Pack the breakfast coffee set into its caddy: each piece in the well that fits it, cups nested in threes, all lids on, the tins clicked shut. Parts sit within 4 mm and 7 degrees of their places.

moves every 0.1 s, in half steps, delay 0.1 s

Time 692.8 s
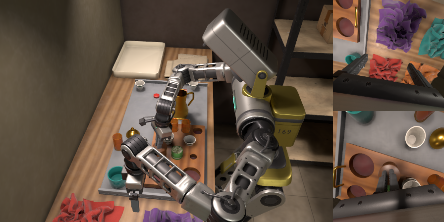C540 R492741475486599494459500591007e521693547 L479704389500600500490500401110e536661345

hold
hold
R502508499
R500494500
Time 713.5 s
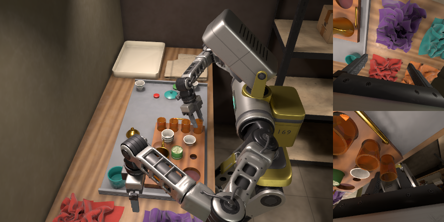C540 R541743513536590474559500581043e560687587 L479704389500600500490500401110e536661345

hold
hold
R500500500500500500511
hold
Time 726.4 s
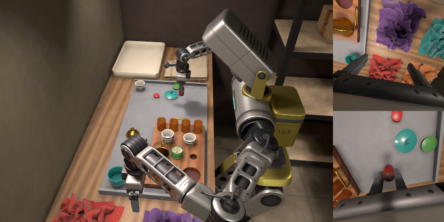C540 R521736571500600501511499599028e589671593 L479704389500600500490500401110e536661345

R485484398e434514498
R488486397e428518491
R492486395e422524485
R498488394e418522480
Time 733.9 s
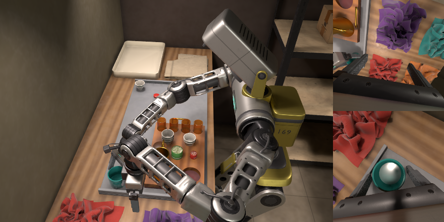C540 R448753443466590473437500578091e515692510 L479704389500600500490500401110e536661345

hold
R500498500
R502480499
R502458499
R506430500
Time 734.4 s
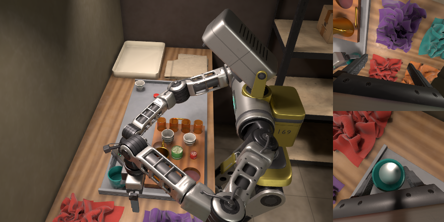C540 R449752443467590473437500578078e515691511 L479704389500600500490500401110e536661345

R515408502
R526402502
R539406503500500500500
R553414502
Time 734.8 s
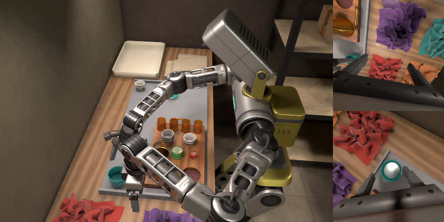C540 R452733443466590473437500578070e512682517 L479704389500600500490500401110e536661345

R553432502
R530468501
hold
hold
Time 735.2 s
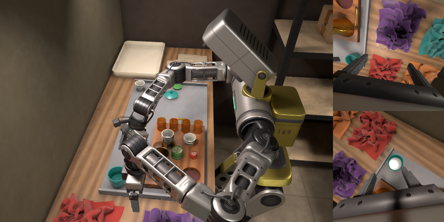C540 R461719443466590473437500578069e512675523 L479704389500600500490500401110e536661345

hold
R498502501500500500526
R487512500
R474528498
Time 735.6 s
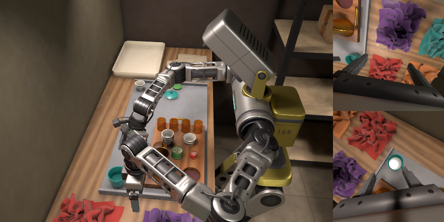C540 R461719443466590473437500578087e512675523 L479704389500600500490500401110e536661345

R461554497
R453578498
R458584499
R468576498
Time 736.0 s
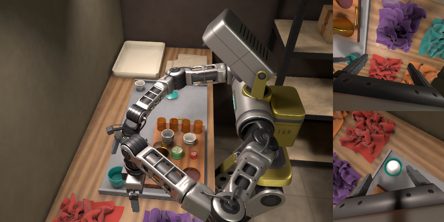C540 R453730443466590473437500578095e512681518 L479704389500600500490500401110e536661345

R482554497
R494536500
R498518501
hold
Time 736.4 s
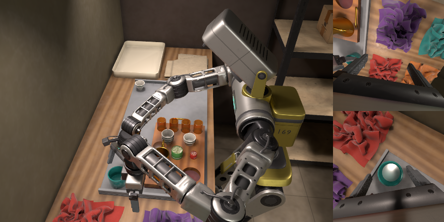C540 R449743443466590473437500578095e513687513 L479704389500600500490500401110e536661345

hold
R500510500
R500522500
R500532500
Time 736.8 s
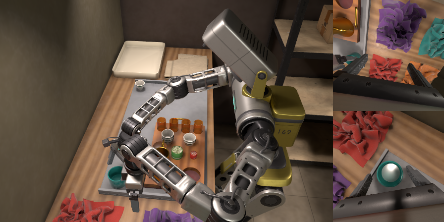C540 R449745443466590473437500578095e514688512 L479704389500600500490500401110e536661345

R500534500
R500528500
R500520500
hold
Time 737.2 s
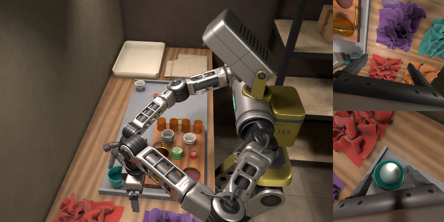C540 R449751443466590473437500578095e515691511 L479704389500600500490500401110e536661345

R500502500
R500500500500500500474
hold
hold
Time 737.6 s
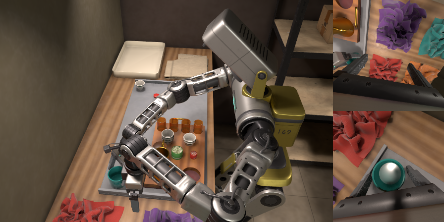C540 R449753443466590473437500578094e515691510 L479704389500600500490500401110e536661345

hold
R500496500
R500480500
R502458499
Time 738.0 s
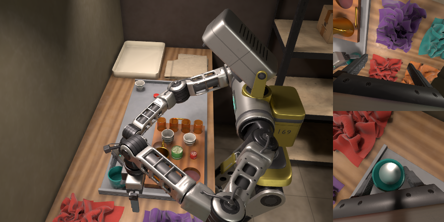C540 R449752443466590473437500578077e515691510 L479704389500600500490500401110e536661345

R507430502
R515408502
R527400500
R540404500
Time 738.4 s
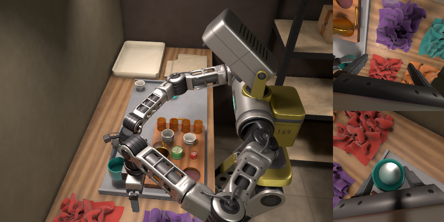C540 R451736443466590473437500578077e513685515 L479704389500600500490500401110e536661345

R553412502
R564420503
R576432503
R587444504
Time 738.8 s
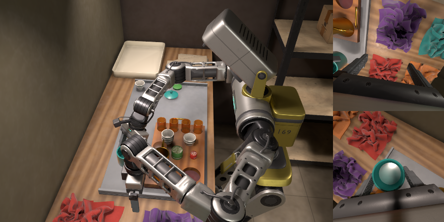C540 R464717443466590473437500578077e512675523 L479704389500600500490500401110e536661345

R594456504
R597466503
R601476502
R604482503
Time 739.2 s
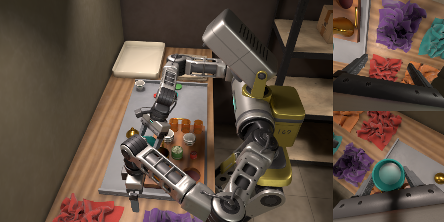C540 R484708444466590473437500578077e512670529 L479704389500600500490500401110e536661345

R604492503
R604504503
R601524502
R595544502
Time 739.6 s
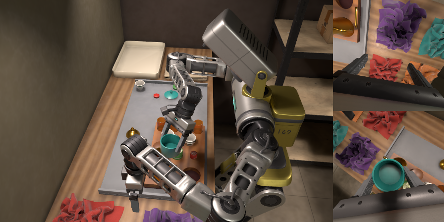C540 R507707445465590473437500578077e512668530 L479704389500600500490500401110e536661345

R578564501
R563580501
R544592501
R530596501
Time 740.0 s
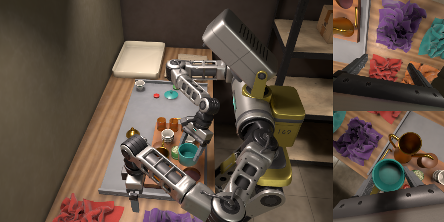C540 R523723445466590473437500578077e512674526 L479704389500600500490500401110e536661345

R519588500
R510576499
R504554501
R501534502
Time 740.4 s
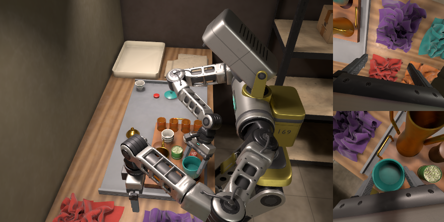C540 R527741445466590473437500578077e513686525 L479704389500600500490500401110e536661345

R498516501
hold
R500498500
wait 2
R500500500
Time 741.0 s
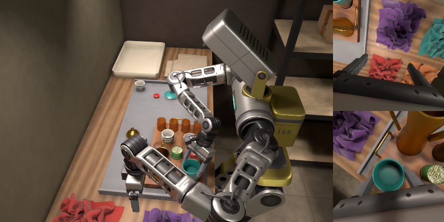C540 R526744445466590473437500578077e514689525 L479704389500600500490500401110e536661345

R500504500
R500514500
R500524500
R500526500
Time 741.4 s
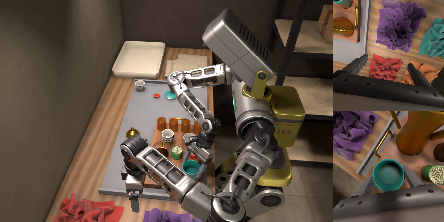C540 R526747445466590473437500578077e514689525 L479704389500600500490500401110e536661345

R501522502
R501512502
hold
hold
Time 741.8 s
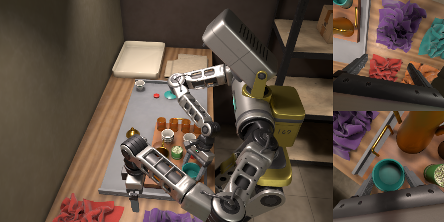C540 R526751446466590473437500578077e515692525 L479704389500600500490500401110e536661345

R500500500500500500512
hold
hold
R500498500
R500496500
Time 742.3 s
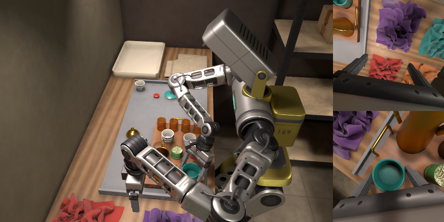C540 R526751446466590473437500578089e515692525 L479704389500600500490500401110e536661345

R500480500e496486499
R499462503e492474502
R494448514501496497500e491460519
R487442533503492495500
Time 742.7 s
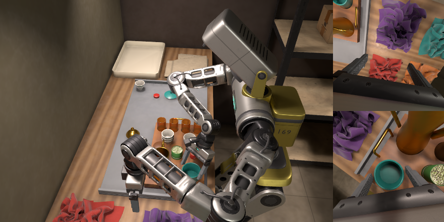C540 R526746446466590473437500578089e514689525 L479704389500600500490500401110e536661345

R479452559506486494500
R469468583510482491484
R465482595511478488500
R464492597511478488500
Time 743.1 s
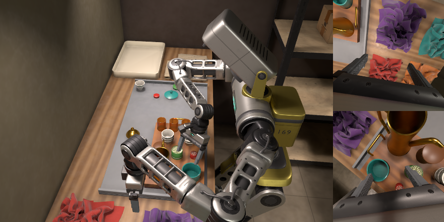C540 R522736458473593474430500571088e515679541 L479704389500600500490500401110e536661345

R464498597512478490500
R464500599512476492500e554474584
R464502599514476491500e550472572
R462504600514478491500
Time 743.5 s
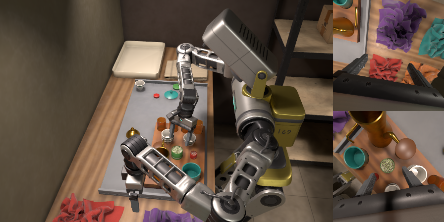C540 R514735480485596478419500558073e526673563 L479704389500600500490500401110e536660345

R464504599514478491500
R463502602515476493500
R463504602515476495500
R462504600515476495500
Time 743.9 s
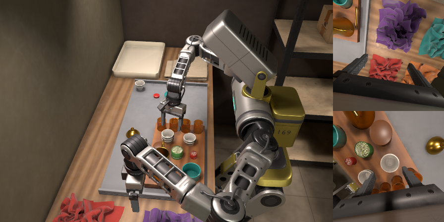C540 R506735502494599487410501543073e537670575 L479704389500600500490500401110e536661345

R462504600515476495500
R460504601515476495500e522490516
R460502601518478497500e516488512 Le502492499
R460502601518478497500e513490508
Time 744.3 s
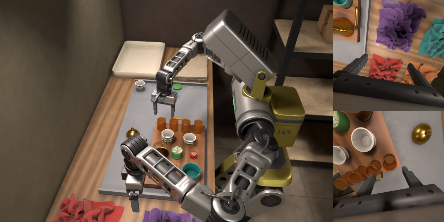C540 R497736525500600497404501527073e544669580 L479704389500600500490500401110e536661345

R460502601516476497500
R460502601516476499500
R460502601516478499500
R460502601516478499500
